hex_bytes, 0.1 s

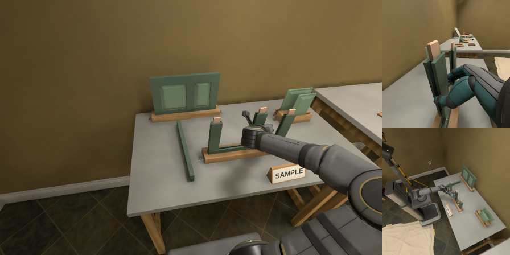R 281 500 547, -8 64 76, 99 -1 11, 37, tips 13 15 104, 18 63 105, 4 66 106. Base. Camera 661, 0 67 74, 100 0 0

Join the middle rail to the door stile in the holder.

7FD801803800800800BA8800800800800800800800800800800800800
